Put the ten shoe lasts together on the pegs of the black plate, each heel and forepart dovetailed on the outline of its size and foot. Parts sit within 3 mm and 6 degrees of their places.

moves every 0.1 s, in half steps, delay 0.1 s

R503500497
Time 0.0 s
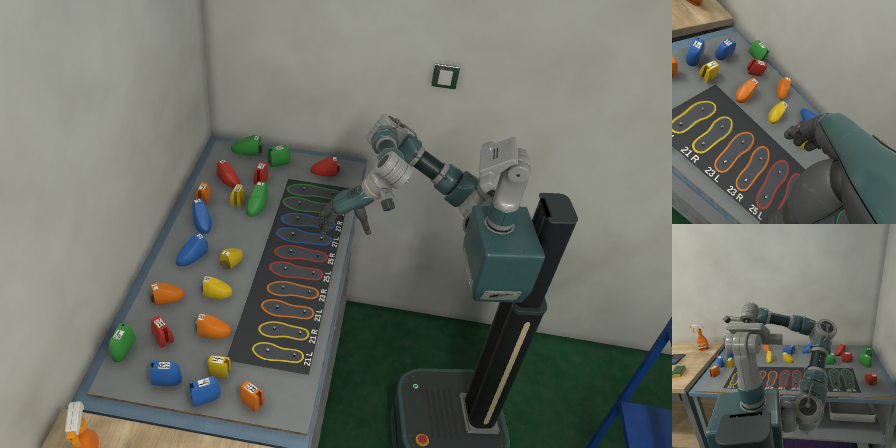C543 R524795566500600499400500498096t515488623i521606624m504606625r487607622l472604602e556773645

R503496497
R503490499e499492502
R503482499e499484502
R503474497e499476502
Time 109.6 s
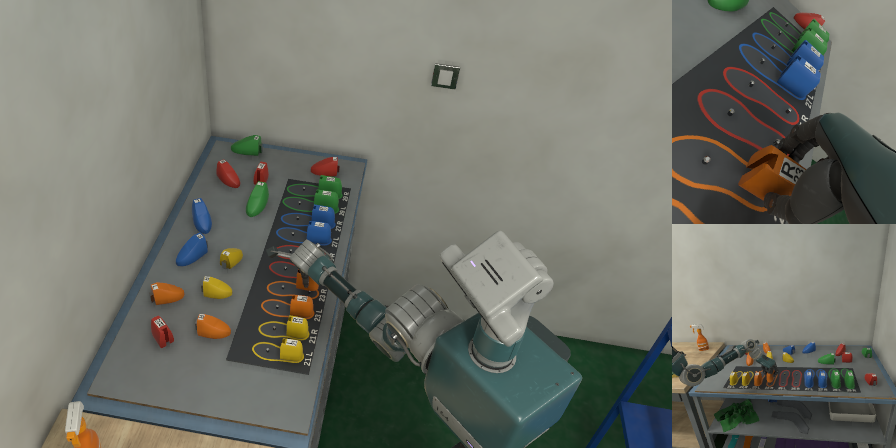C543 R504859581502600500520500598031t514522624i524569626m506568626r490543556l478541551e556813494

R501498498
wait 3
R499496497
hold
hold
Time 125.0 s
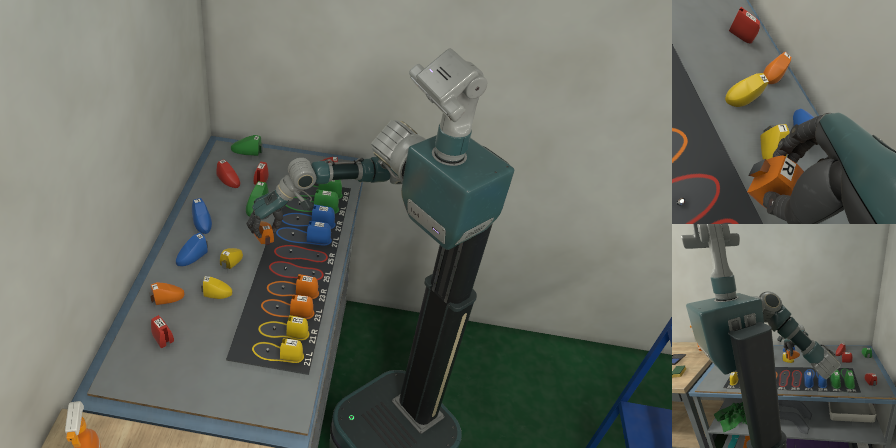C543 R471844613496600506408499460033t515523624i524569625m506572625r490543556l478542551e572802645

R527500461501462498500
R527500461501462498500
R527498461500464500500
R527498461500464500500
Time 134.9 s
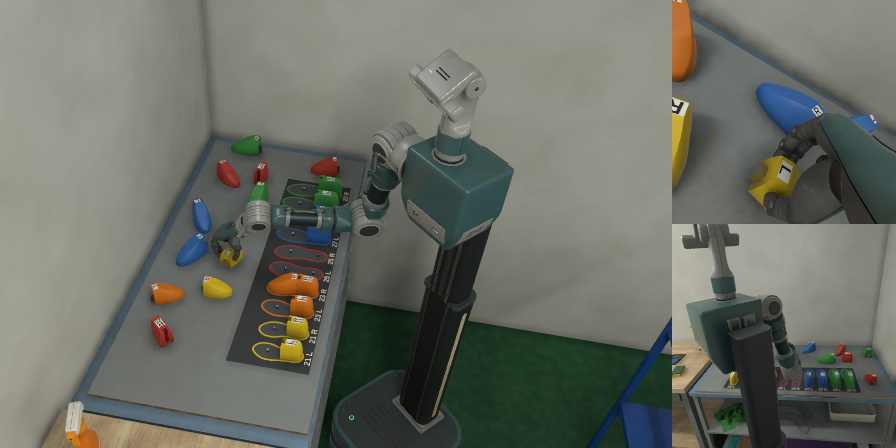C543 R441864608502600501409501541032t515523624i524569625m506570625r490540563l479539557e545823609

R506404496r500500497l501501498e480492518
R514408480500488500500r500500497l500501498e485492522
R523428461502474501500
R529454449502468501500r500500497l500500498
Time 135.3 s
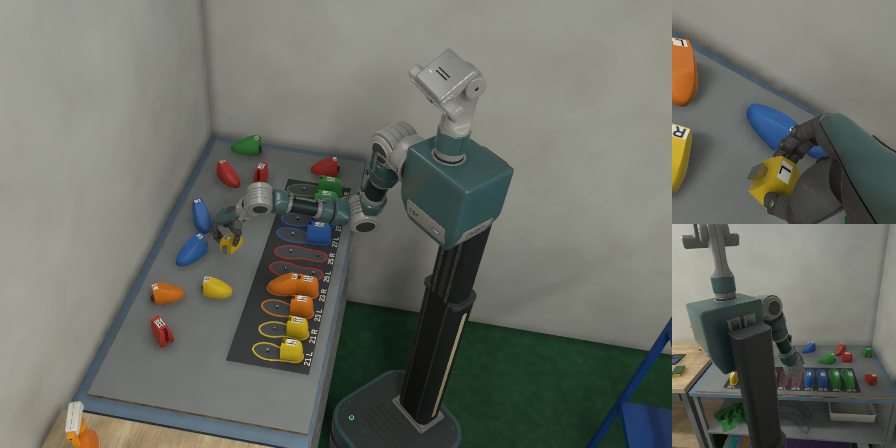C543 R442846605502600502407501536032t515523624i524568625m506570625r491540560l479540554e542821612

R531474443501464498500
R532488441501464498500r499501498l500501498
R532494441500464500500
R531498443500464500500
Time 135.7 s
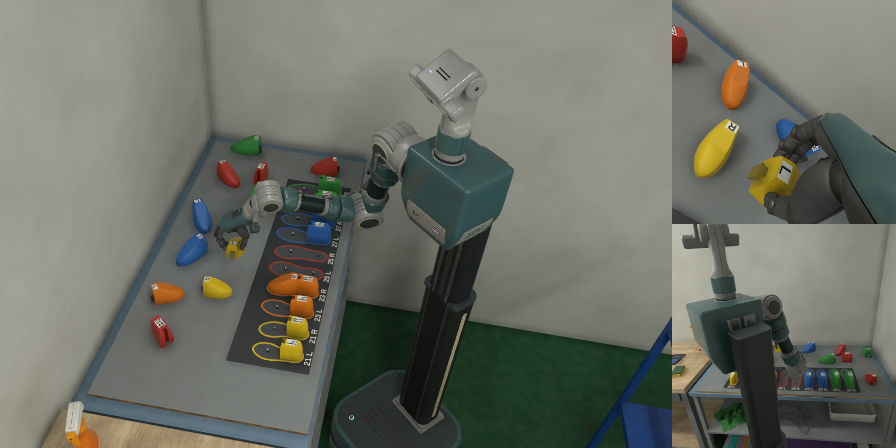C543 R448842592502600503401502510032t515523624i524568625m506570625r490540557l479541552e544821616

R531498443500462500500r500501499l500501499
R532500441500462500500
R532498441500464500500
R532498441500464500500r500502499
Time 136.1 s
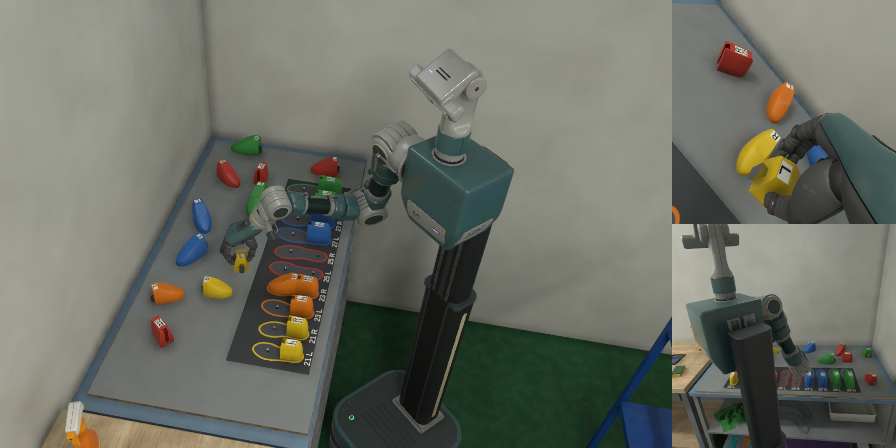C543 R454842580501600504402502482032t515523624i524568625m506570625r490541556l478542551e547820619

R532498441500464500500
R534498442500464500500
R533498444499464502500
R531498443501464503500
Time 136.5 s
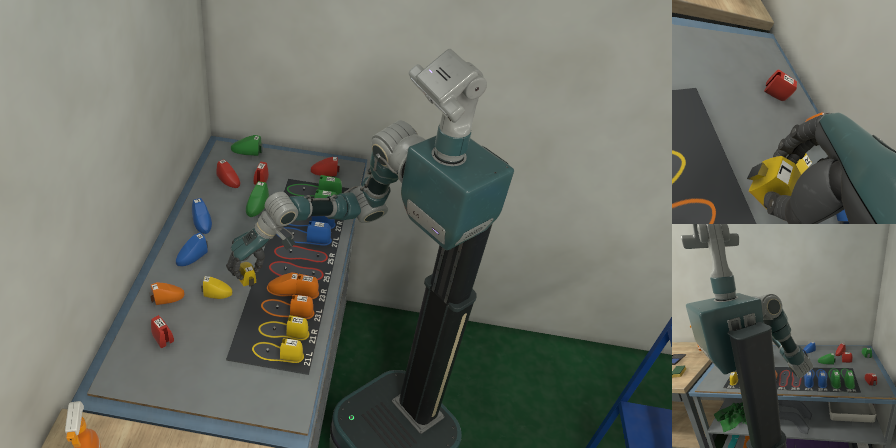C543 R461842567500600504410502456032t515523624i524568625m506570625r490543556l478542551e546819621

R532498441502464501500
R532498441500464500500
R531498443500464500500
R531498443500464500500
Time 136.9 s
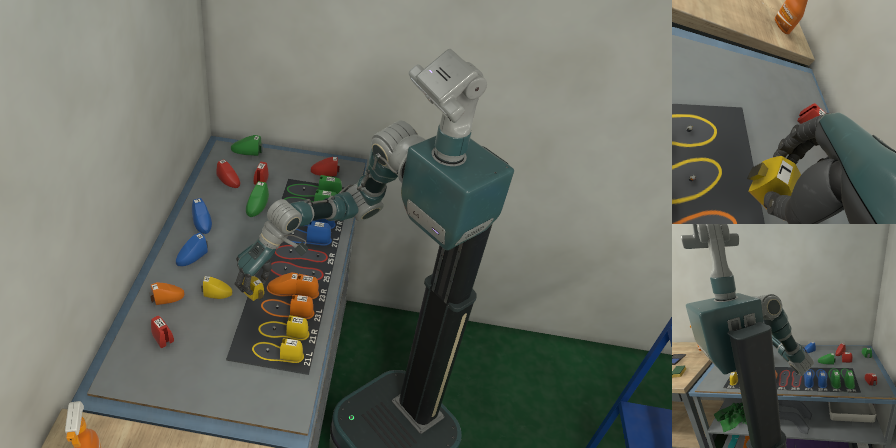C543 R467842555498600505426502433032t515523624i524568625m506570625r490543556l478542551e542818623

R533498444500462500500
R534498442500462500500
R534498442500464500500
R531500443499464502500
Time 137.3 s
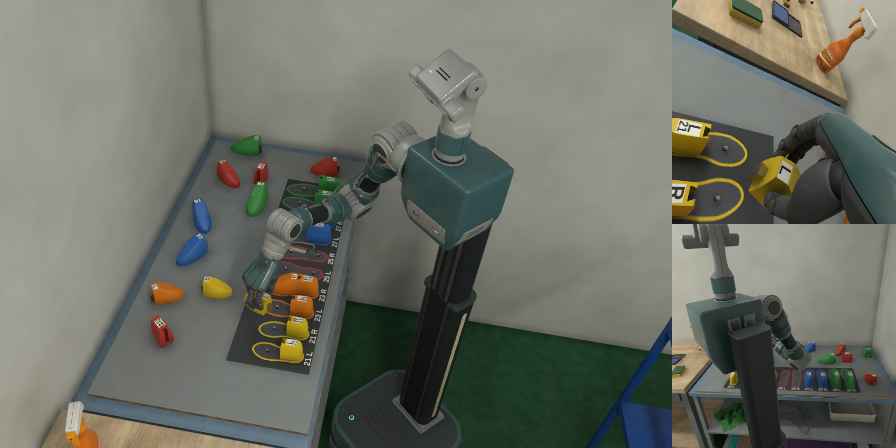C543 R473842542497600505448503415032t515523624i524568625m506570625r490543556l478542551e536817622

R533504444499464502500
R533508444502464501500
R531512445502466501500e478504473
R524522458500474500500
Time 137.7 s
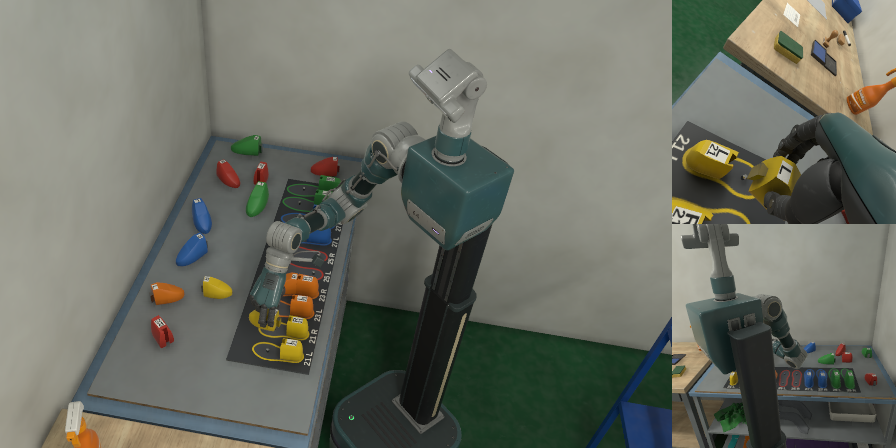C543 R479843530496600505473503404032t515523624i524568625m506570625r490543556l478542551e529816618

R519528471498482499500
R511518487
R505504498499498502500
hold
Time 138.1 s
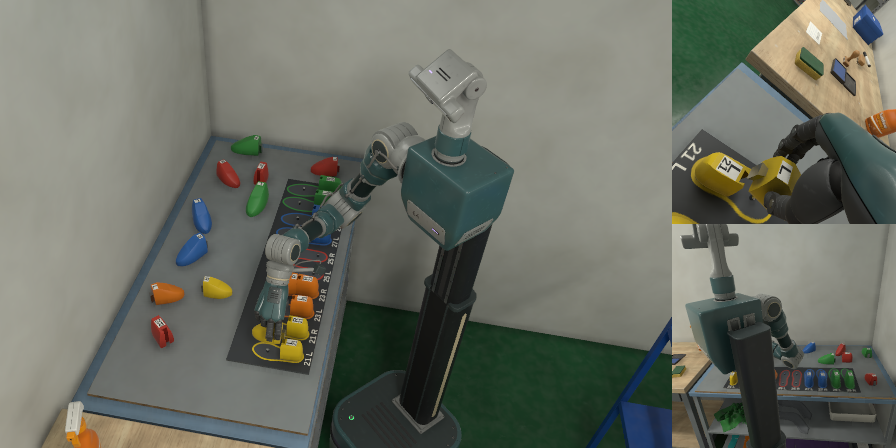C543 R482848524496600504484503401032t515523624i524568625m506570625r490543556l478542551e527817614

hold
R503504499500500500500
R503510499
R502514501
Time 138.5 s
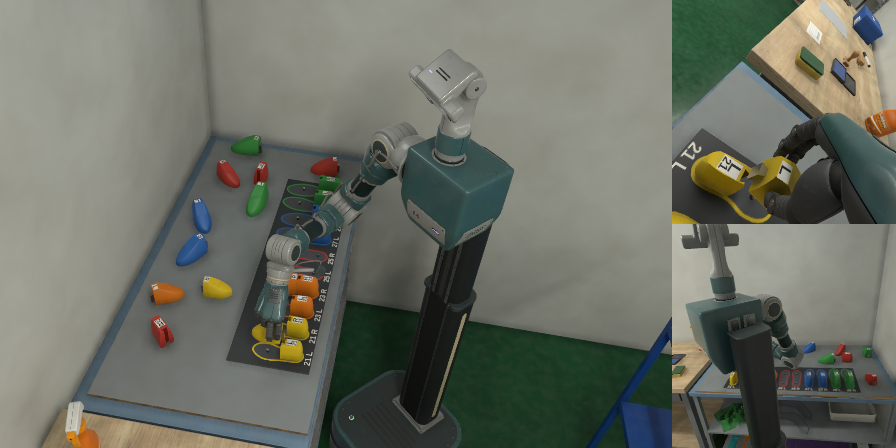C543 R482849524495600504484503401032t515523624i524568625m506570625r490543556l478542551e528817614

R502514501
R503516499
R503514499
R504508499
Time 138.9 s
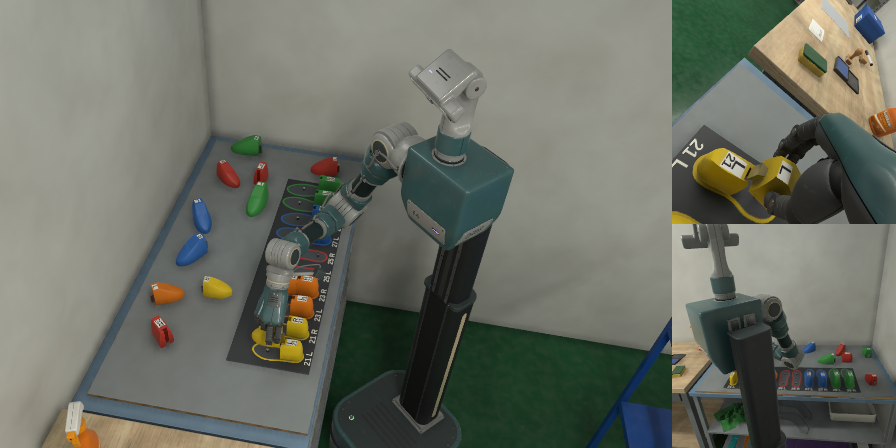C543 R482852524495600503484503401032t515523624i524568625m506570625r490543556l478542551e528818614

hold
R504502499
hold
R504504499
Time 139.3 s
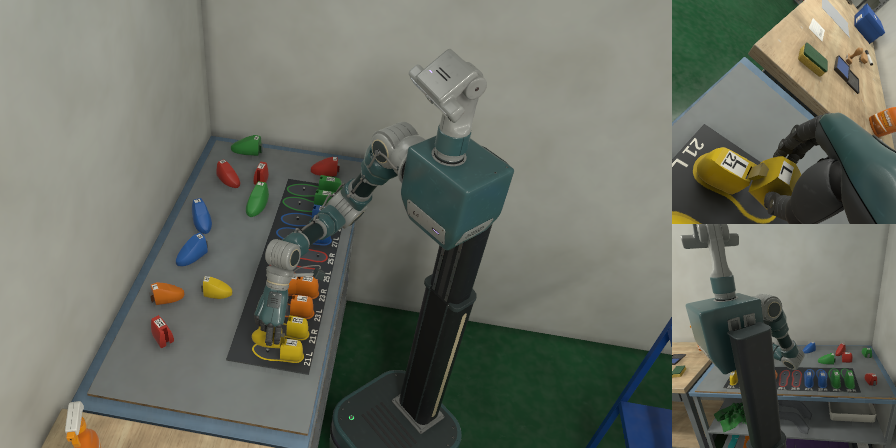C543 R482853524495600503484503401032t514523624i524568625m506570625r490543556l478542551e529818614

R504514499
R504526499t505535487
R504530499
R504530501
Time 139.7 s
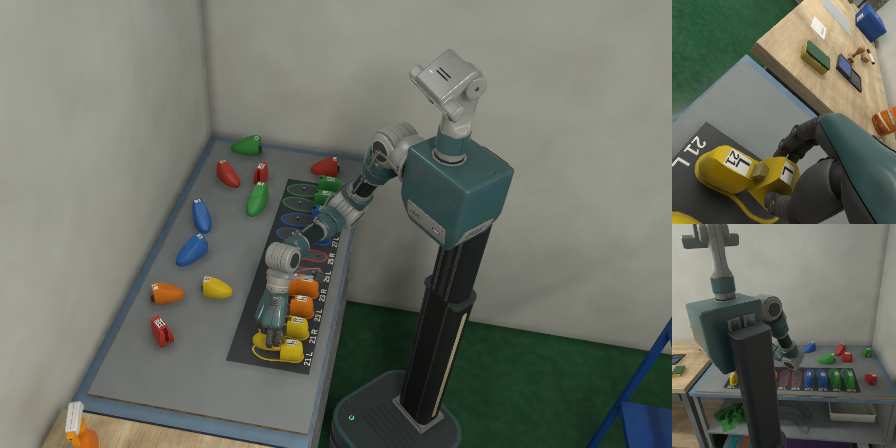C543 R482856524495600503484503401032t514523624i524568625m506570625r490543556l478542551e529818614

R504532499
R504532499
R504530499
R504526499
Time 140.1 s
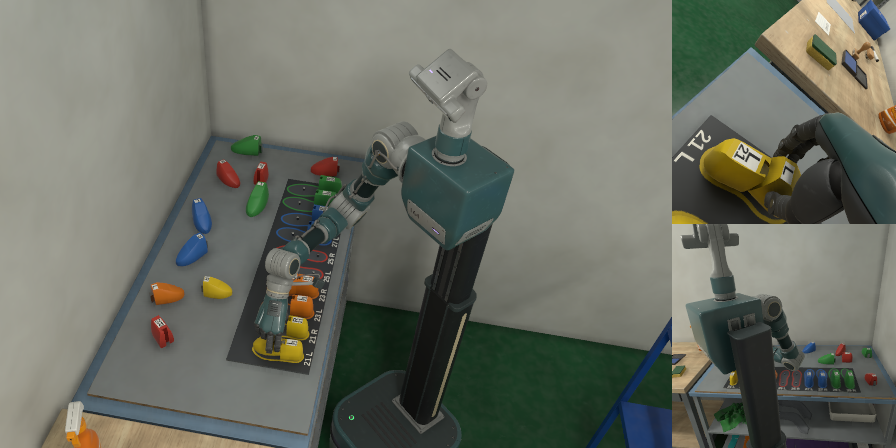C543 R482862524495600503484503401031t514523624i524568625m506570625r490543556l478542551e531818614

R504524499
R504520499
R504514499
R502508501
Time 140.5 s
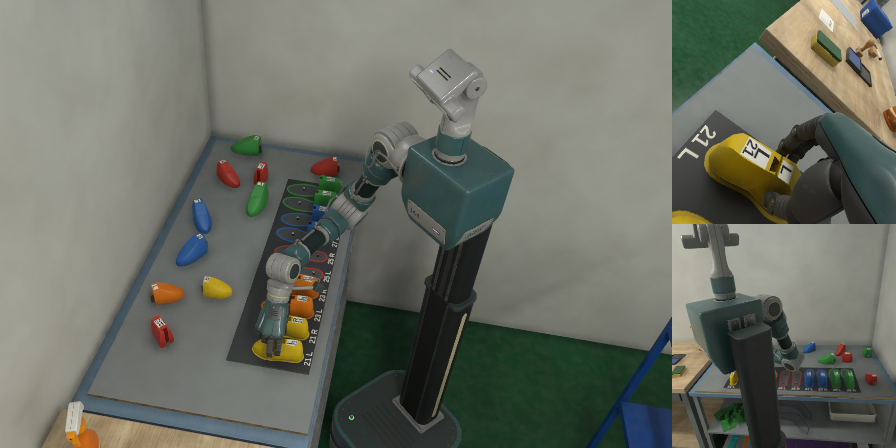C543 R483865524495600503484503401032t515523624i524568625m506570625r490543556l478542551e531819614

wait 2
Rt502518495i499491498m500490497
R502506501t500501500i500499500m500499500
R502504501t500499500i500501500m500501500
R502498501t500499500i500502500m500502500
R502474501t500499500i500503500m500503500
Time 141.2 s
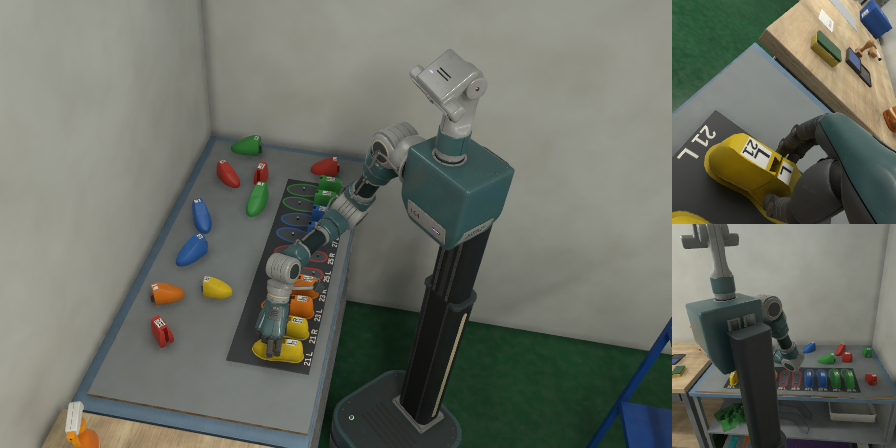C543 R483866524495600503484503401035t515520624i524570625m506571625r490543556l478542551e532819614

R501444504t500498500i500503500m500503500e492496504
R490428526501504503500t500494500i500506500m500506500r500498504l501498502
R478430549501510503500t500498500i500503500m500502500r500499504l500499502
R465452572501514503500t500494500i500508500m500506500r500498507l501498506
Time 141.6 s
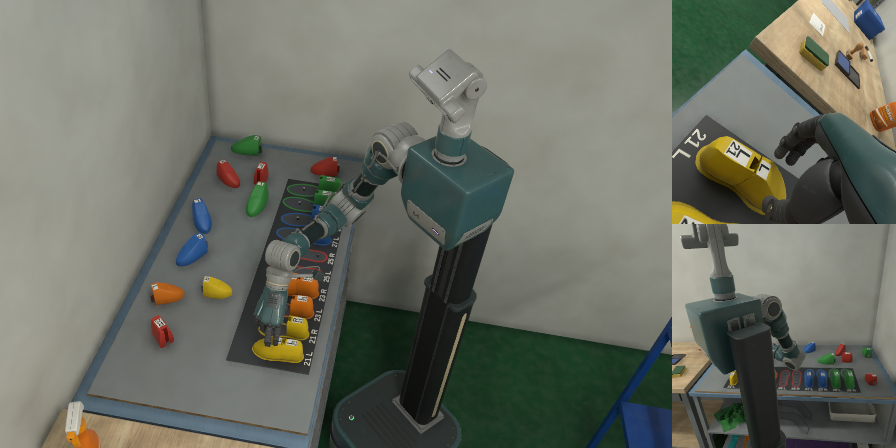C543 R481854528494600504482503402044t515517624i524575625m506576626r490542558l479541552e530817616

R458478585501518503500t500493500i500508500m500507500l500500504
R454492590501518504500t500494500r500500504l500499502e515476557
R452498591501518504500i500504500r500500502l500500502e519476554
R454500592502520505500r500500502e518476551
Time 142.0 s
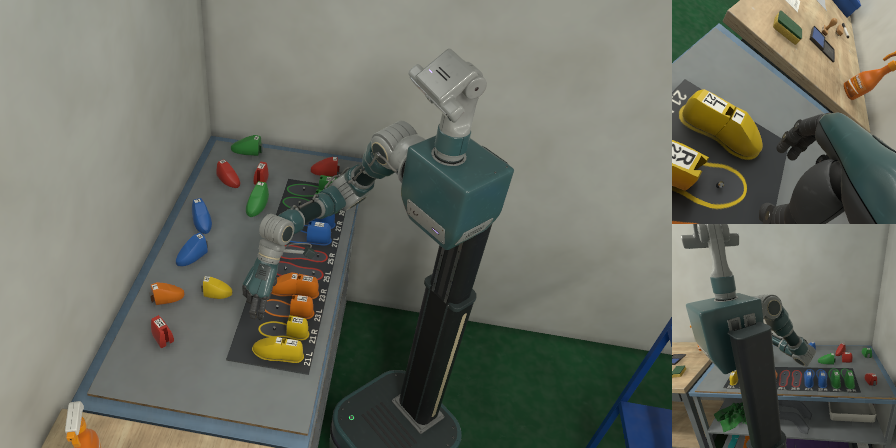C543 R471849547492600505469502405057t515510624i524583625m506583626r490541563l478540556e531812628

R454500592502520505500e515476546
R452500591502518505500r500500502l500500502e515476542
R452500591502518505500e512476536
R454500592503520503500e512478532
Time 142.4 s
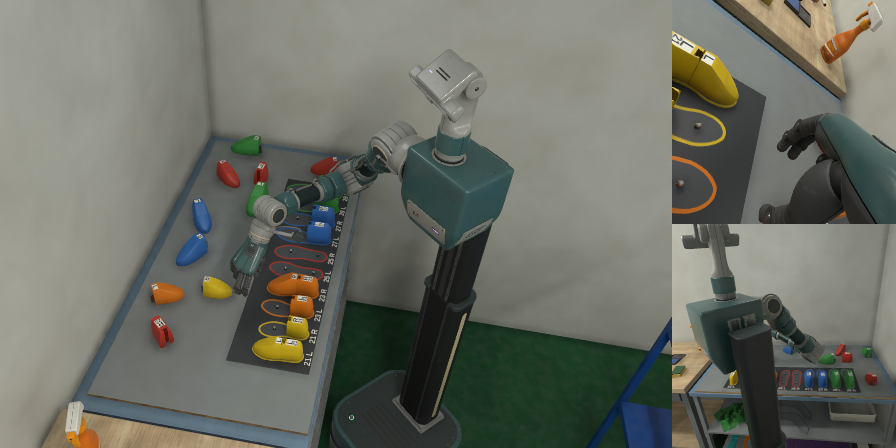C543 R460849568490599507456502410059t515510624i524584625m506583625r490541566l478540559e535807638

R454498592503520503500l501499501e509480527
R452500591502520505500r500499500
R452500591504518506500
R452500591505518504500
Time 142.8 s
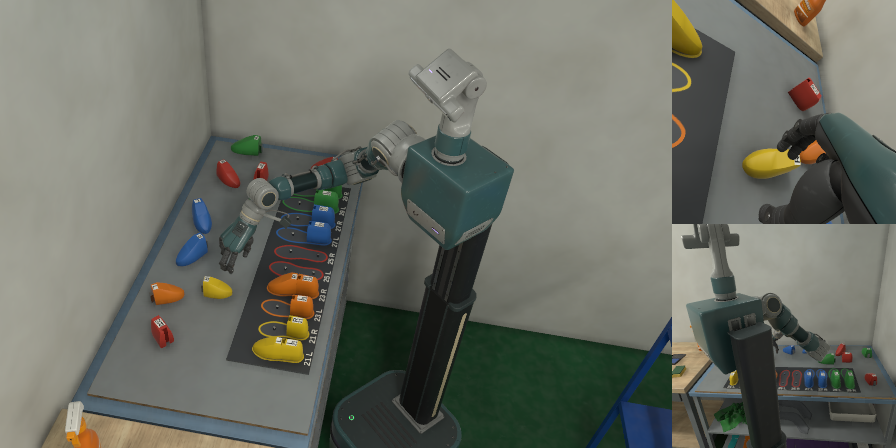C543 R449849588488599511443502418059t515510624i524584625m506583625r490540566l479539560e537803644

R452500591503520503500
R452500591504520506500
R454498592504518506500
R454498592505518504500
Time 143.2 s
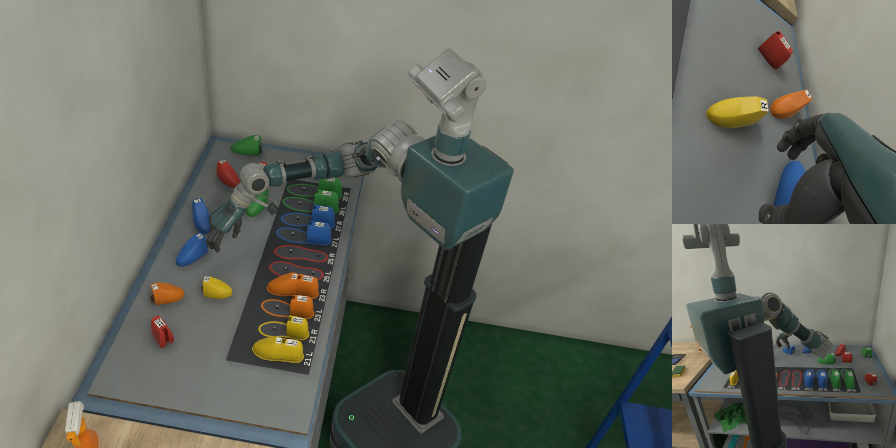C543 R438849609487598515432502427059t515510624i524584625m506583625r490540566l479539560e537799648

R452498591505520504500
R451498588503520503500
R453498589503520503500
R452498591505518504500
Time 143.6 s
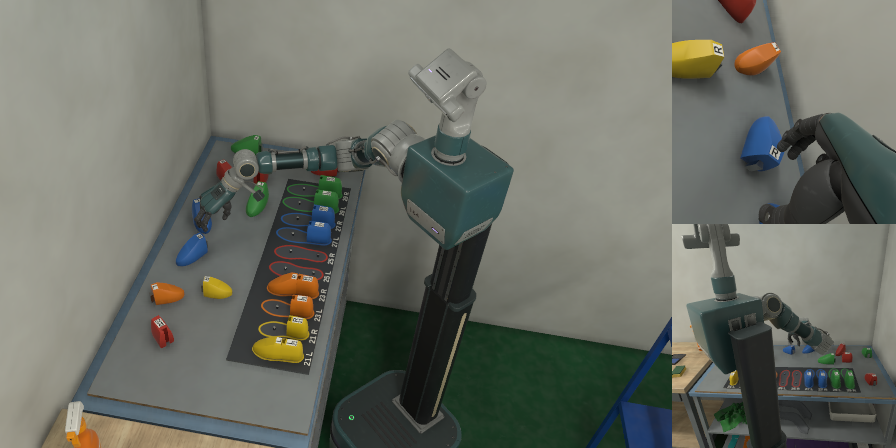C543 R428849629488597519422502438059t515510624i524584625m506583625r490540566l479539560e533796649

R452500591505518504500
R452502591505520504500
R454506585505518504500
R466514564506514502500
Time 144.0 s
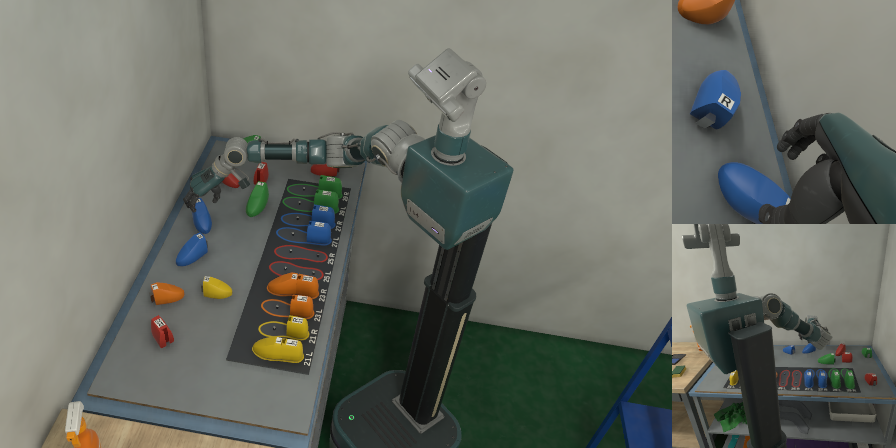C543 R417849650488597523414502449059t515510624i524584625m506583625r490540566l479539560e525793649

R480520542504510501500
R492512521
R501502504
hold
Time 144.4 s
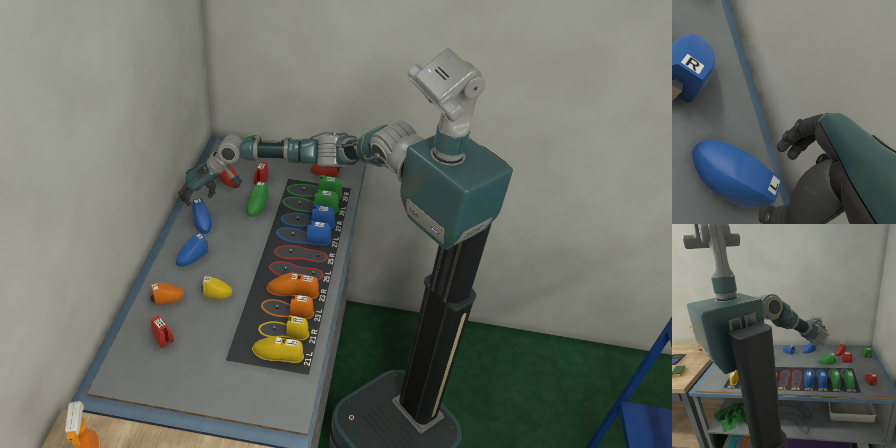C543 R413852658489596525411502455059t515510624i524584625m506583625r490540566l479539560e519792647

hold
hold
hold
R501518503502502501500
R500536506
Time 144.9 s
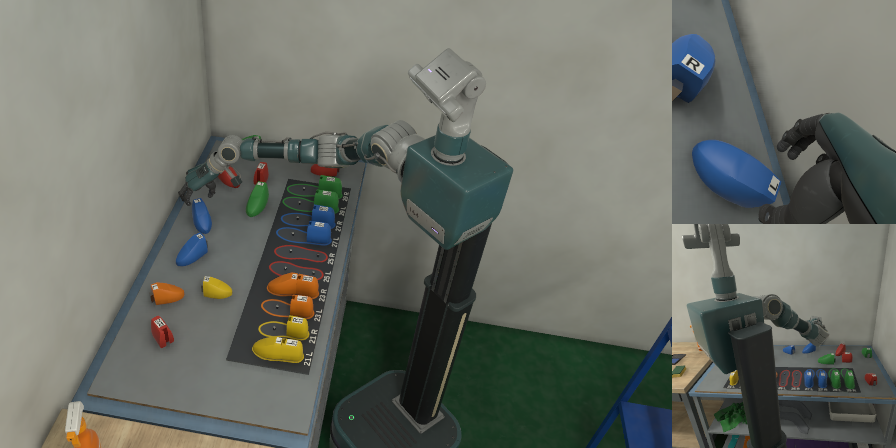C543 R413853658489596526411502454059t515510624i524584625m506583625r490540566l479539560e519792647

R498546510
R497546509t500503500i500497500m500497500
R500536506t500509500i500491500m500491500
R501522504t500512500i500488500m500488500
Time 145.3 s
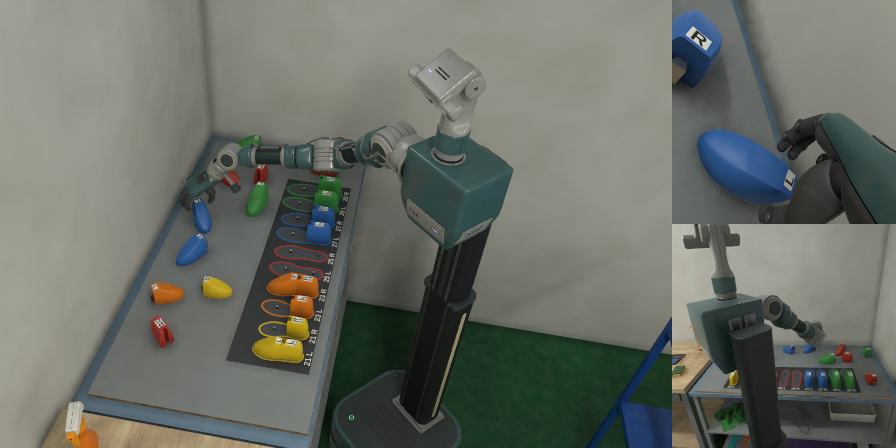C543 R412862661489596526411502455058t515510624i524583625m506583625r490540566l479539560e515794642

R503508503t500511500i500488500m500488500
R504500499t500506500i500492500m500490500
Rt501511498i499495499m500497498r500500498l500500499
Rt503525494i498489497m500492496r500500497l500500497
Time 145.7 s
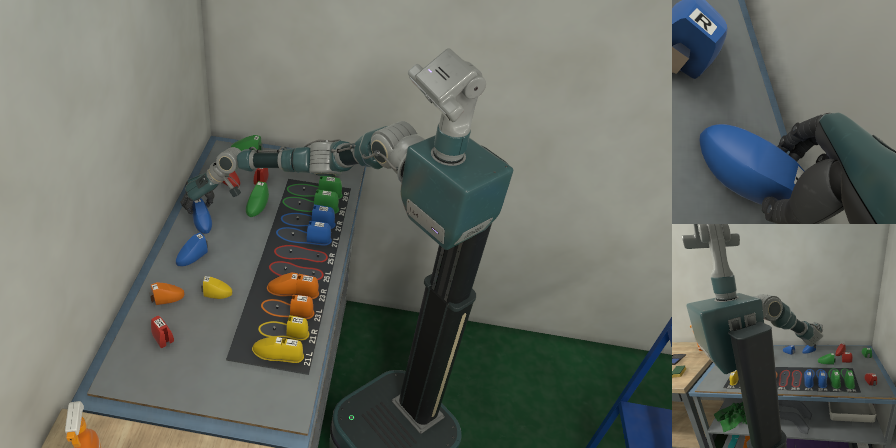C543 R411865661489596526411502455040t514517625i524574626m506571626r490540566l479539560e513794640

R504496499t504536488i498484495m500488493
R503480499t504534489m500487495r500500497l501500497
R503458497t504535488i498480495m499483494r500500497l501501497
R503422497t504534489i498479495r500500497
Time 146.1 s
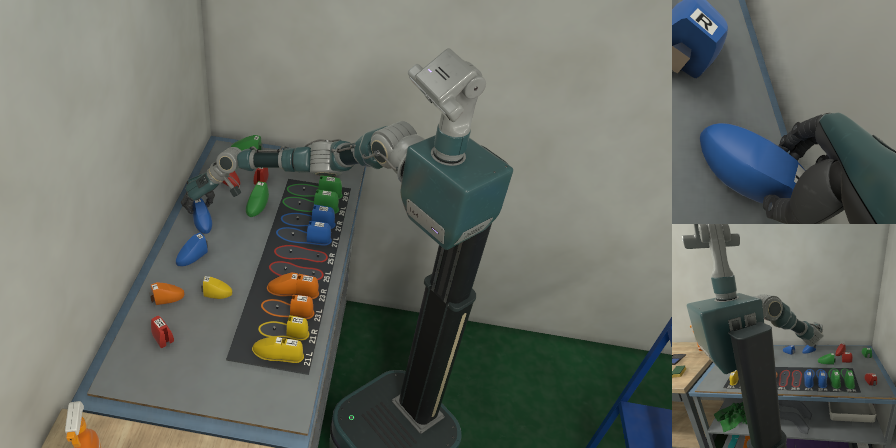C543 R412864661489596526411502455038t515521624i524575625m507572625r490540563l479539557e513794641

R509398499499502502500r500500497l500500498
R526404505497514501500r500500497l500500498
R545430512496526499500e545494529
R554456515496534499500
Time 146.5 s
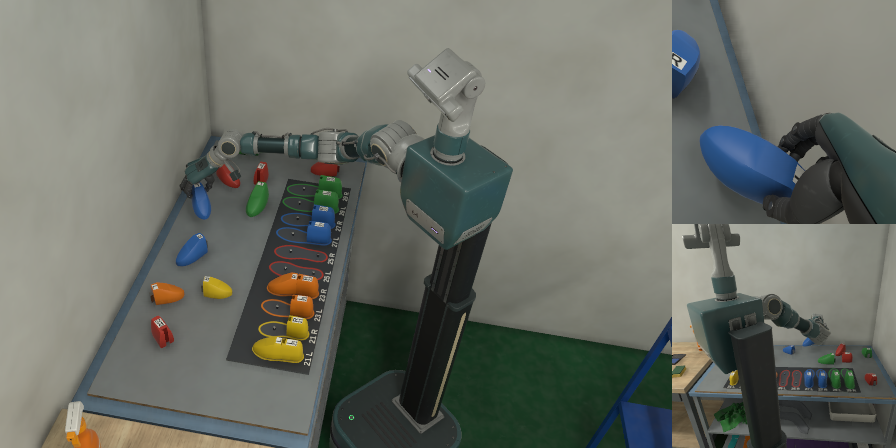C543 R413846662490596527409501459037t515520624i524574625m506571625r491540560l479539554e520789650

R556476516498538499500t504535488m500484495r499501498l500501498
R555488518498538499500
R555492518498538499500
R555496518498538499500r500502499l500501499
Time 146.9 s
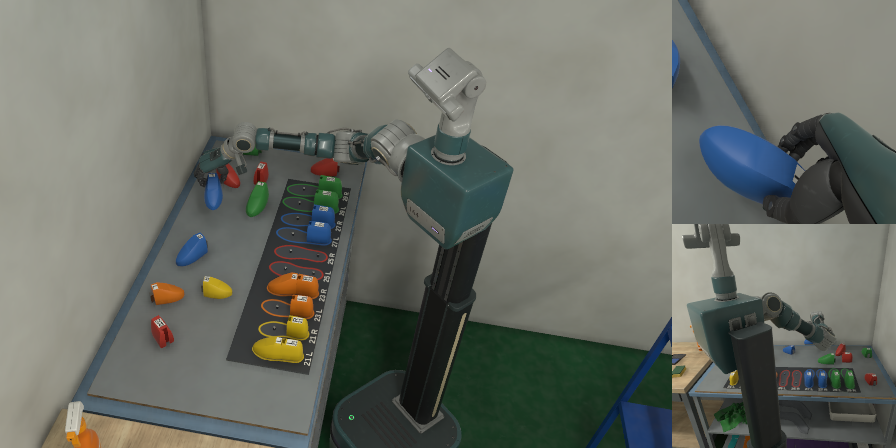C543 R425840666497596527401501485037t515520624i524574625m506571625r490540557l479540552e532792652

R555498518498536499500
R555500518498536499500
R554498520498538499500
R554498520498538499500
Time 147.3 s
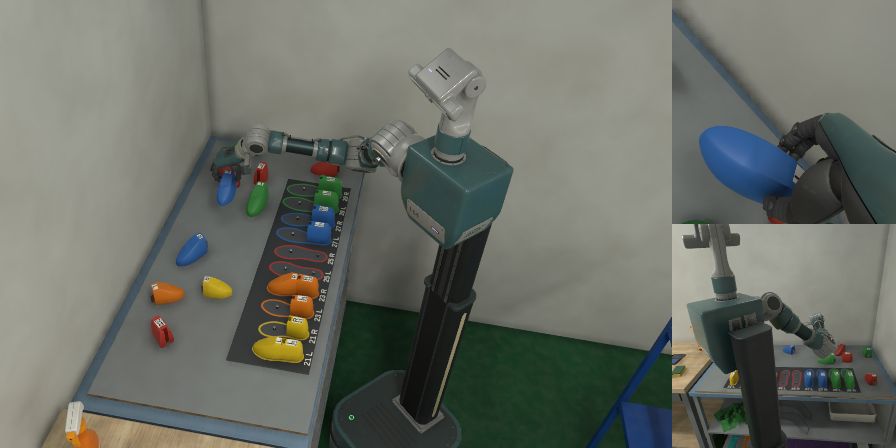C543 R437840670504597526401501514037t515520624i524574625m506571625r490542556l478541551e542798650

R555498518498536499500
R554498520497536501500
R554498520497538501500
R554498520498538499500
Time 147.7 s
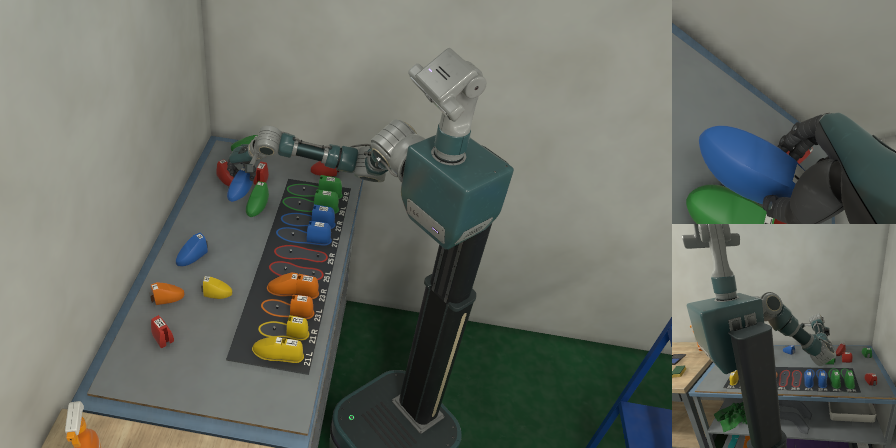C543 R449840675510597522409500541037t515520624i524574625m506571625r490542556l478541551e549803646

R554498520498536499500
R554498520500536500500
R554498520500538500500e517510489
R554498520497538501500
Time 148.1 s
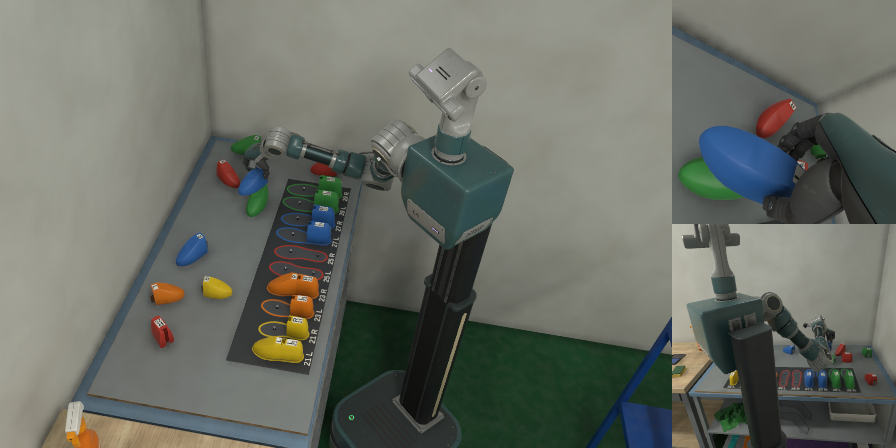C543 R461839679515597518424500565037t515520624i524574625m506571625r490542556l478541551e554807642

R554498522497538501500
R554498522500538500500
R554498520500536500500
R554498520499536502500
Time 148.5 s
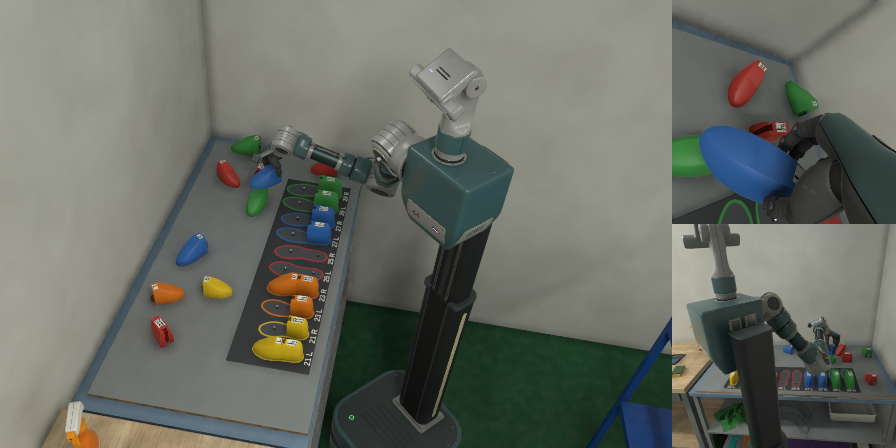C543 R474839684519598512446500584037t515520624i524574625m506571625r490542556l478541551e558809639

R556498521499538502500
R556498521500538500500
R556500522500536500500e507502494
R556500522499536502500e508502495
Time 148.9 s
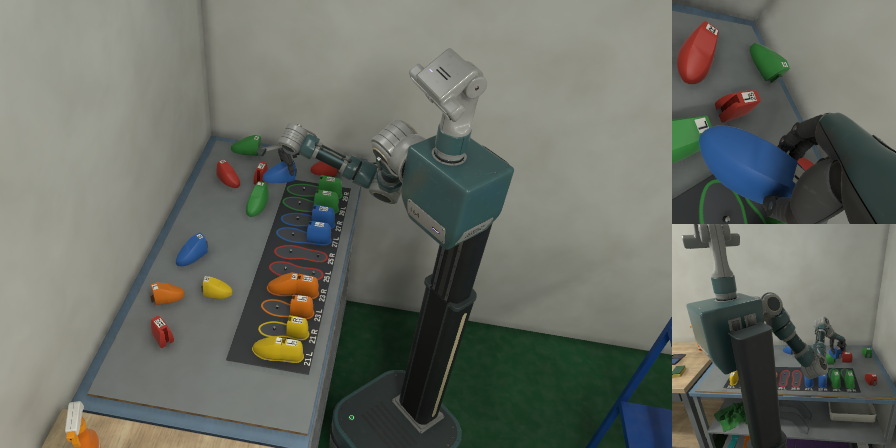C543 R486839688520598506472500596037t515520624i524574625m506571625r490542556l478541551e561811635

R558500521499538502500e505504493
R556502521500538500500
R554506520500536500500
R544512514500528500500
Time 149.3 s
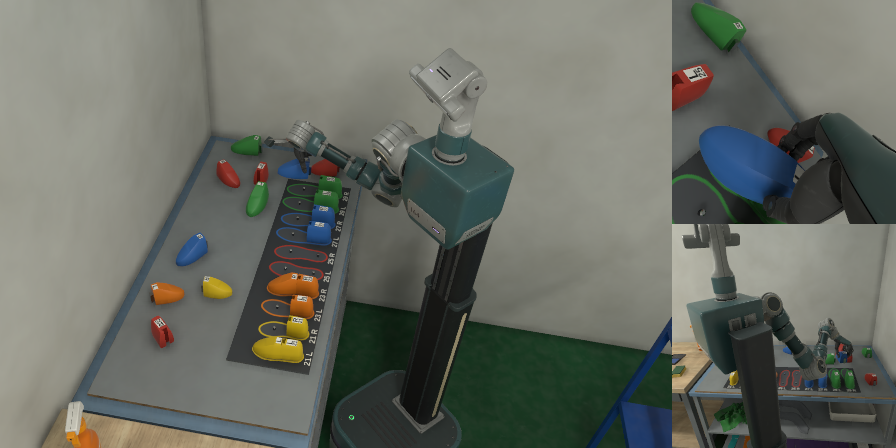C543 R498840693519598500500500600037t515520624i524574625m506571625r490542556l478541551e563812633

R531514509502520501500t505535488r500501499
R516510504502512501500
hold
hold
